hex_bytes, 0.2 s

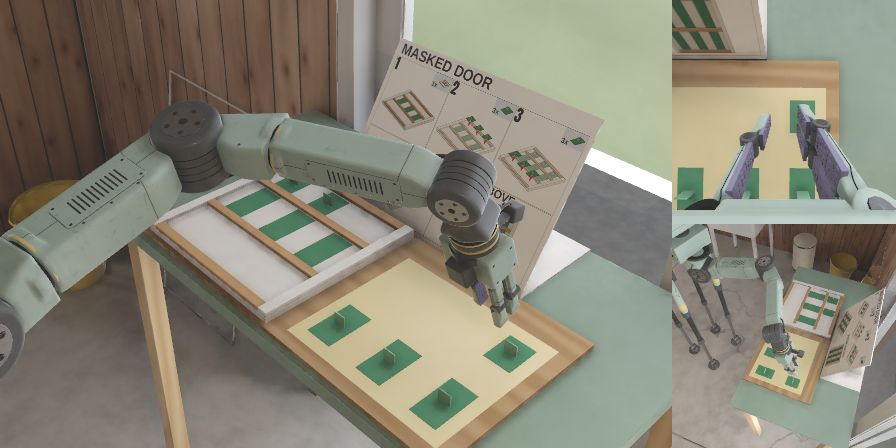R 212 761 887, 28 93 25, 67 0 -75, 34. Camera 854, 0 58 82, 100 1 0

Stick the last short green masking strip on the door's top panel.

7C491C885800800800B82
